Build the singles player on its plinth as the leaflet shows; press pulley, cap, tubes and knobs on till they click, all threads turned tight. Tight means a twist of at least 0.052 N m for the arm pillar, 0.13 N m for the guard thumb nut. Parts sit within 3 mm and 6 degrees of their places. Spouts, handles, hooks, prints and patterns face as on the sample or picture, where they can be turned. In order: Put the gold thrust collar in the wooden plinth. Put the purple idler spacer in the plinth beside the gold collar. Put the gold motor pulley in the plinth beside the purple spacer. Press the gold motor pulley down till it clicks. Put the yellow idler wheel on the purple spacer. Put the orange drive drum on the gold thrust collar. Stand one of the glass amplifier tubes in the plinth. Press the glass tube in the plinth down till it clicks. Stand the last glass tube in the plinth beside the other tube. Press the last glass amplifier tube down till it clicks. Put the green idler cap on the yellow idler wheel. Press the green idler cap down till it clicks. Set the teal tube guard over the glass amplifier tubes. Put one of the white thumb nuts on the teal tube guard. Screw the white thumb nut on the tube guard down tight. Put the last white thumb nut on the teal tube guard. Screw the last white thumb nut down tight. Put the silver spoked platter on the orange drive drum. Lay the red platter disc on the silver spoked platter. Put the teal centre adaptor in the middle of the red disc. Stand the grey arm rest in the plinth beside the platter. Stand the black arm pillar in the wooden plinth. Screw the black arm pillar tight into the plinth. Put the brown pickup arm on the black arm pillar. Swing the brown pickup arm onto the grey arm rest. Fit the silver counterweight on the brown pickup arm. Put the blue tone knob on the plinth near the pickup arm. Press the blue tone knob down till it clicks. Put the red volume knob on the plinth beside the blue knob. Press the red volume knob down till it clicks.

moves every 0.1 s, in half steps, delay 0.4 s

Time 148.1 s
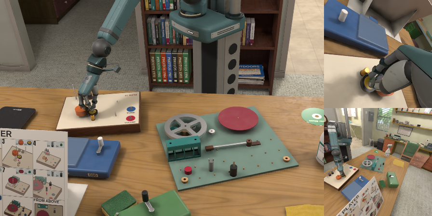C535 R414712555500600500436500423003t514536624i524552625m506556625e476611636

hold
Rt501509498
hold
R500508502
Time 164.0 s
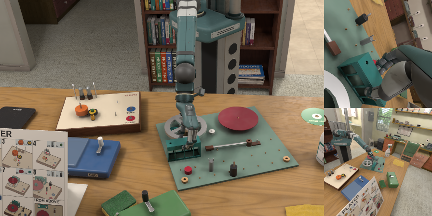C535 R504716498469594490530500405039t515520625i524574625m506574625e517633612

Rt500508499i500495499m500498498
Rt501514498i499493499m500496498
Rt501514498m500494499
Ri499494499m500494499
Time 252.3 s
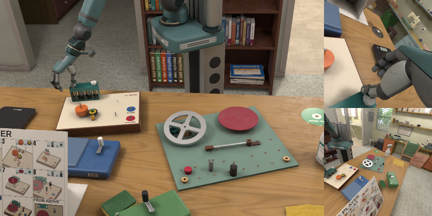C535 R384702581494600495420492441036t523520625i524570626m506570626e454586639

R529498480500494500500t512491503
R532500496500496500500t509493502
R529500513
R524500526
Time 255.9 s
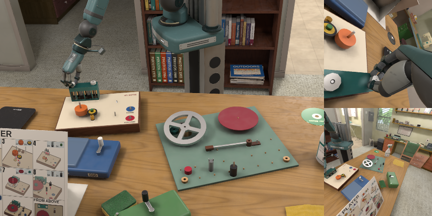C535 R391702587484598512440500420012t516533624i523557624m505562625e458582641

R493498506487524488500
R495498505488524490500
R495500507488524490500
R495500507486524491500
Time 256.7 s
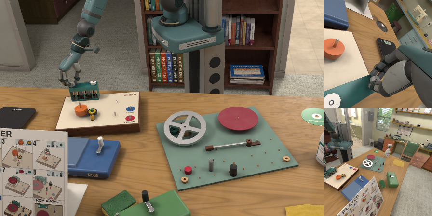C535 R391702587501600497417499444012t514533624i523557624m505562625e457583642

R498500509486522493500
R498500509487520495500m500479490
R498502509491514496500
hold
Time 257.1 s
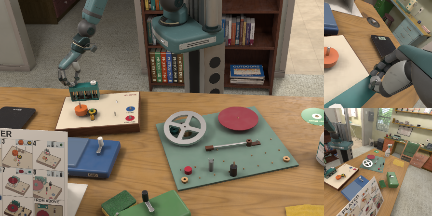C535 R391702587505599487410499457013t513533624i523558625m505563625e457582642

hold
R499502506500502498500t508529488i499490496m497482492
Rt503513496i499496498m498492497
R499502504504496499500t500499500i500501500m500501500
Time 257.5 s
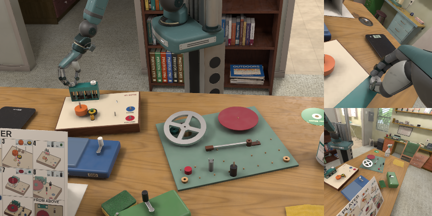C535 R390702587506598479405499467013t511532624i523557624m508563625e457582643

R497502505511490502500t500497500i499503500m501502500
R496500503515482505500t500496500i500504500m501504500
R496500501518476507500t501494500i500508500m500506500
R500500498518474509500t502495500i500509500m499504500
R503500495516472509500t503497500m498501500
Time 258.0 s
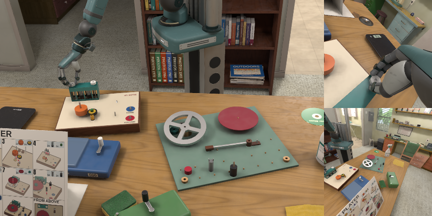C535 R390702588507598481406499465016t512530624i524559625m508564625e457582643

R503500495516472511500t502500500i500502501
R502500498516472511500
R502500498516472511500
R504500497515472513500t500501500
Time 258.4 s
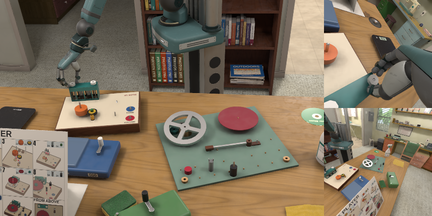C535 R390702588503600494414500449029t513524624i523568625m508569626e457583642

R505500497513472514500
R504500497511476514500
R502500498508482511500
R502500500507486507500
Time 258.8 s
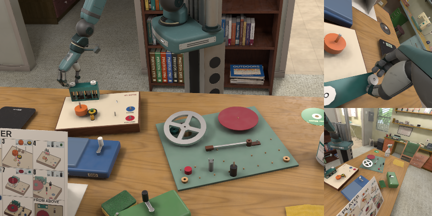C535 R390702588493600507428500430029t515525624i523568626m506569625e457583641

hold
hold
hold
Rt500504500i500494500m500495500
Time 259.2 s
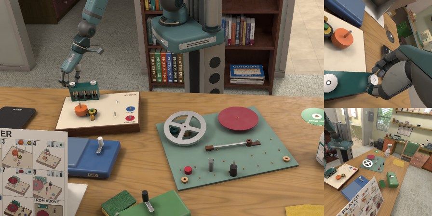C535 R390702588484598513440500420028t515525624i523568626m506569625e458583641

hold
Rt500504501i500494500m500495500
Rt500499501i500493500m500494500
Rt500499500i500493500m500495500
Ri500492499m500494499
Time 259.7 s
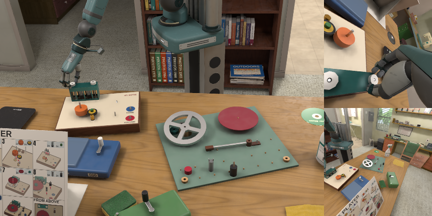C535 R390702588483598513440500420024t515527624i524565626m506566626e458583641

R500502502500500500500t501511498i499494498m500497499
Rt502525492i498489495m499492495
R501502504t504536485i496484492m499487492
Rt505537483i496481491m499484491
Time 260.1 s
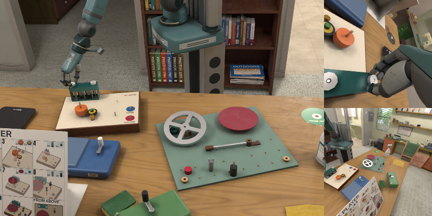C535 R390702588483598513440500420019t515527625i524561627m506561626e458582641

Rt505536484
Ri497481492
Rm499485493
hold
R498502500500504498500
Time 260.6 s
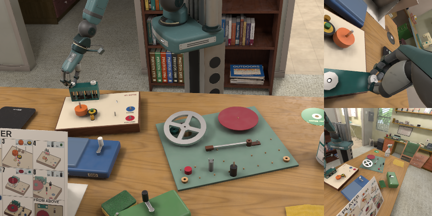C535 R390702588483598512440500420014t514530624i524559625m507559624e458582641

R498502500495510495500
R498502500492516491500
R498500500492520489500
R496500501489522488500
R496500503489522488500t508535484i495483493m498483492
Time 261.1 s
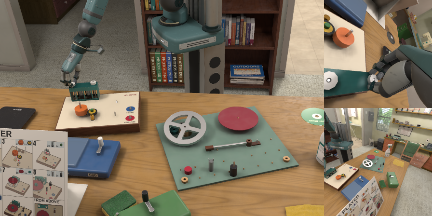C535 R390702588484598512439500420013t514531624i526558625m507559625e458583641

R496500503490522490500
R496500503488524490500
R497500505486524491500t511536484i494484493
R497500505486524491500
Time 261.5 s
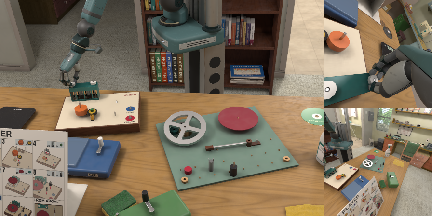C535 R390702588492599507429500430013t512531624i526558625m507560625e457583641

R497500505488522490500
R499502504486522493500t514536483m497483491
R499502504484524493500
R499502504484524493500
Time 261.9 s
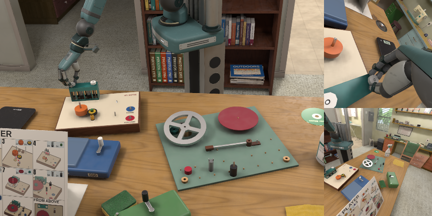C535 R390702588500600499418500443013t510531624i526557625m508560625e457583642

R497502505486520493500t516535483i496482492
R497502505489516494500
R498502502493512497500
R498500502496506499500t517535484i493482492
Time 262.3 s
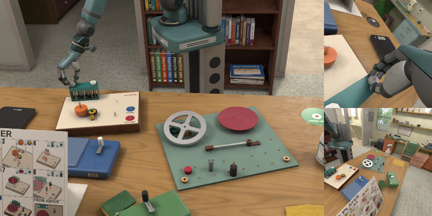C535 R390702588505599488410499457013t509531624i525558625m507561625e457583643

hold
hold
Rt509519494i499488495m500491496
R498502502t499501499i504497499m500500501
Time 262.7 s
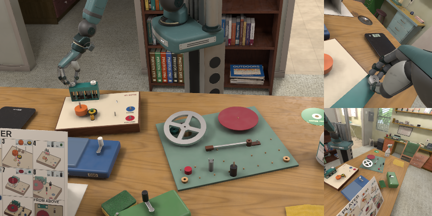C535 R390702588507598479405500468012t510532623i527557625m506561625e457582643

Rt499499499i504501499m500502500
Rt500497500i502503500m500504500
Rt502494500i500510500m500509500
Rt504494501i499510500m500509501
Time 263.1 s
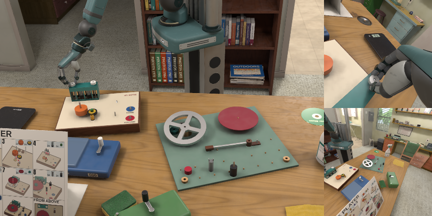C535 R390702588507597479405500468015t510531624i522560626m506560624e457582643

Rt504497501i499506500m500504501
Ri499501500
R500500500502496502500t502502500m500498500
R500498498507490503500
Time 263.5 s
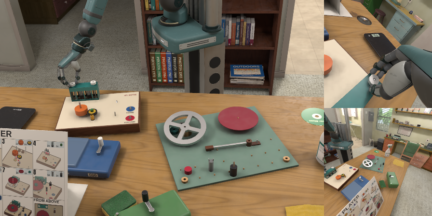C535 R390702588507597478405500469022t510527623i525563626m506565625e456582643

R500498498511484504500i500499500
R501500496515478505500
R501500496518474507500
R501498496516472509500
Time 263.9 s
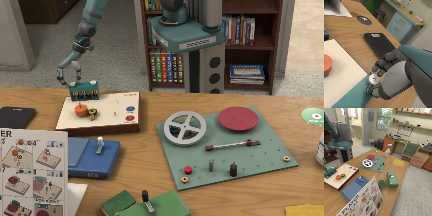C535 R390702589507598479405500468030t514524624i524569626m506569626e456582643

R502500498516472511500
R502500498516472511500
R502500498516472511500
R503500495515472513500
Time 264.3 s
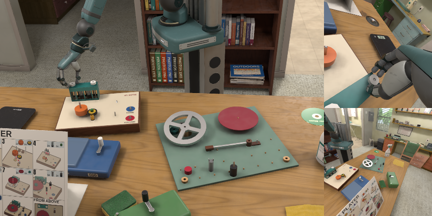C535 R390702588505599491411500454028t515525624i524568626m506568625e457583642

R504500497513472514500
R504500497513474514500
R504500497511478512500
R504500499508484509500
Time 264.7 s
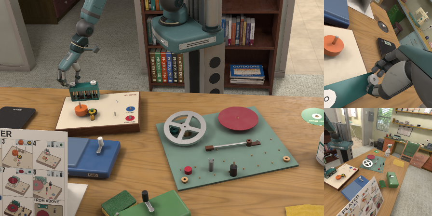C535 R390702588497600504423500436028t515525624i524568626m506568625e457583642

R502500500505490505500
hold
hold
Rt500504500i500494500m500495500
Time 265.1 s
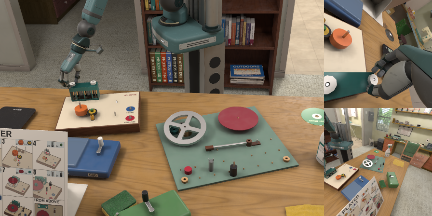C535 R390702588486598511437500423028t515525624i524568626m506568625e458583641

hold
Rt500504500i500494500m500495500
Rt500499500i500493499m500495499
Ri499493500m500495500
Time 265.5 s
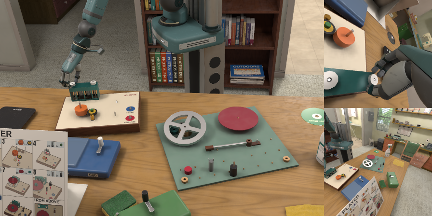C535 R390702588483598513440500420028t515525624i524568626m506568625e458583641

Ri499493499m500495500
Rt501508499i499496499m500498499
Rt502521494i498490496m500492496
Rt504533487i497485493m499486492
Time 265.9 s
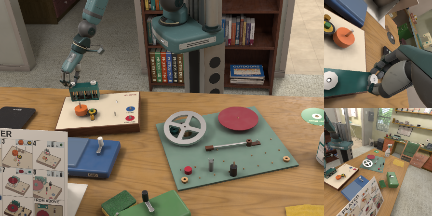C535 R390702588483598513440500420020t515528624i524562626m506563625e458583641

Rt504534485i496482492m499485492
Rt504534485i496482492m499483491
Rm500484492
hold
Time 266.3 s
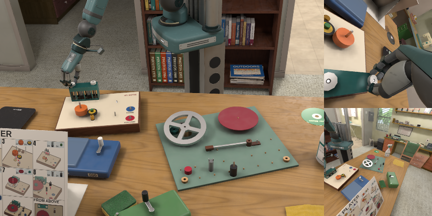C535 R390702588483598512440500420015t515529624i524559626m506560625e458582641

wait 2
R498502502497506496500
R496502503494514493500
R496500503492520489500
R496500503489522488500
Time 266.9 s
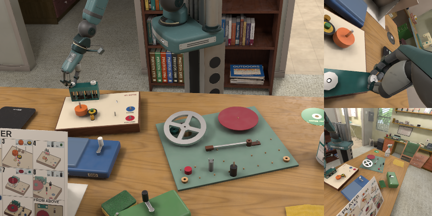C535 R390702588483598513440500420014t515530624i523559625m506559624e458582641

R497500505489522488500
R497500505488522490500
R497500505488524490500
R495500505488524490500
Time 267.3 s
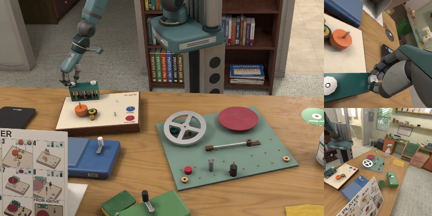C535 R390702588489599510434500425014t514530624i523558625m506560625e458583641

R495500505488524490500
R495500507486524491500
R495500507486524493500
R495500507486524493500t511533486m498482492
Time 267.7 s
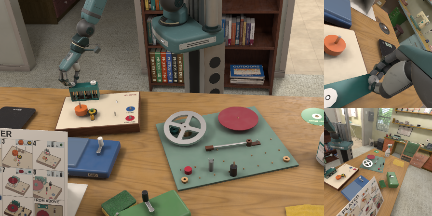C535 R390702588498600502422500437013t511531624i523558625m507560625e457583642

R495502507486524493500
R496502509484522493500t514533485i497484493
R496500509487520495500
R496500509491516496500
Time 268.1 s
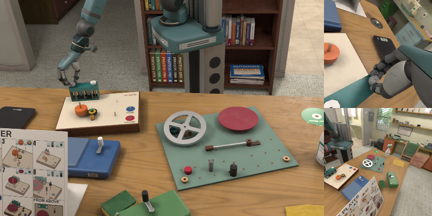C535 R390702588504599491412500453013t508531623i523557625m507561625e457583642

R495500507493510497500t516532486
hold
Rt517533486i497484493
hold
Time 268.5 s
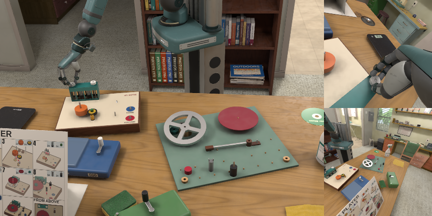C535 R390702588507598481406500466011t507532623i523557625m503561625e457582643

Rt518533485
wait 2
Rt519533485
R497502505i495484492
hold
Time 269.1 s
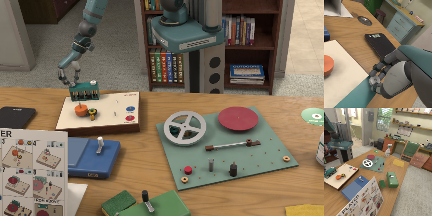C535 R390702588507597478405500468011t508532623i525556625m503560625e457582643

hold
Rt520534484i498482492
hold
Rt514526490i499484494m502488494
R498500500500500500500t504509498i498494498m501496499
R498502500502498500500t498499500i498501500m499501500
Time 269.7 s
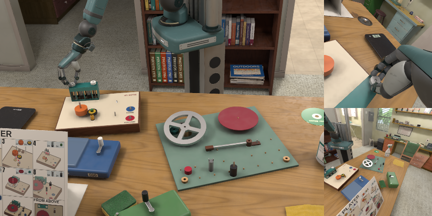C535 R390702588507597478405500468013t508532623i521559626m503560625e457582643

R498502502504494501500t499498500i497503500m498503500
R498502502509490502500t500496500i498505500m499505500
R498502502513482505500t503494500i499508499m501508500
R498500500516476507500t505495500i501507499m502506500
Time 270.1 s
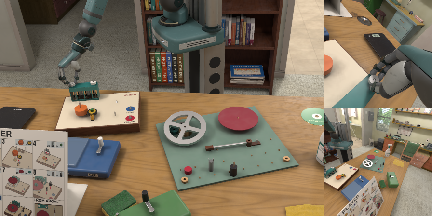C535 R390702588507597479405500468014t510531623i524560626m504560625e457582643

R500498500518474509500t505498501i502504500m503503501
R500500498516472511500
R502500498516472511500i501499500
R502500498516472511500t501501500i501499500m501500500
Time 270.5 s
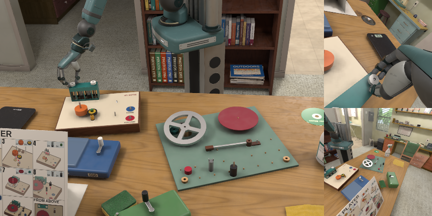C535 R390703589506599486408500460023t509527624i521565626m503565625e456583643

R504500497515472511500
R504500497515472513500
R504500497513474514500
R504500497513476512500
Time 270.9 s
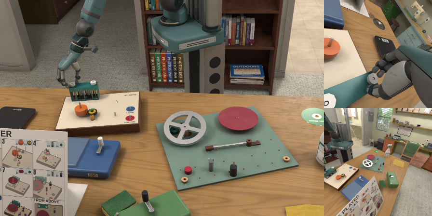C535 R389703589500600499418500442029t514524624i523569626m506568626e457583642

R504500497510480510500
R502502498506486507500
R500502500503494504500
hold
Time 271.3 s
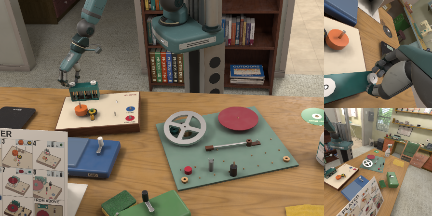C535 R389702589490599509432500427028t515525624i524568625m507568626e457583642

hold
Rt500505500i500494500m500494500
hold
Ri500494500m500494500
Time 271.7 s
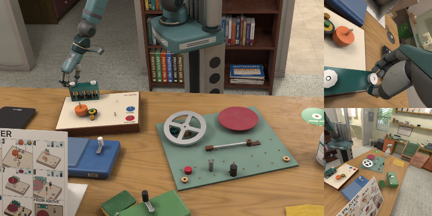C535 R390703588483598513440500420028t515525624i524568625m507568626e458583641

Rt500499500i500492499m500494499
R500502502i499492499m500494500
Ri499491499m500499500
Ri499492499
Ri499491499
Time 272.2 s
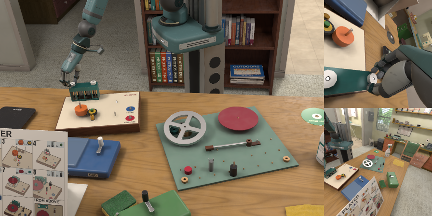C535 R390702588483598513440500420021t515528625i524566626m507562626e458583641

Ri499490499
Rt501509498i499492497m500495498
Rt502523493i497487494m499489495
Rt504534487i496481491m499484492
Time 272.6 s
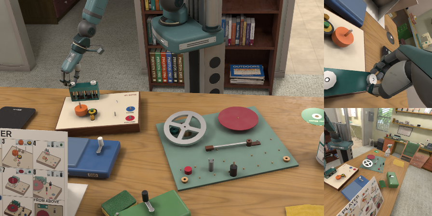C535 R389702588482598512440499420020t514526625i524562627m507560626e458582641

Rt505536485i495479491m499484492
Ri495479491
Ri494478491m498485492
R504504501
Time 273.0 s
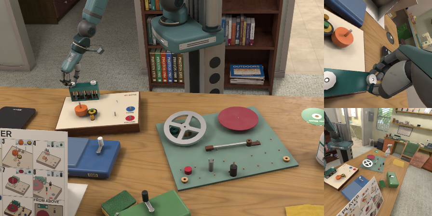C535 R389702588482598512440499420016t514528624i525560627m507558625e458582641

Ri497476490
R504504501497506496500
R503504504494514491500
R501504504492518489500
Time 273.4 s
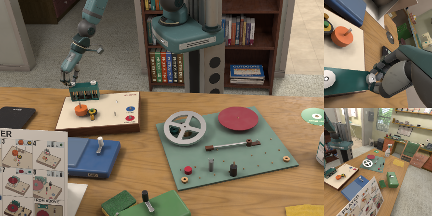C535 R389702588482598513440500420013t513531624i523561626m508557624e458582641

R501504504489522488500
R501504504489524488500
R503506504489524488500
R501506506487524488500
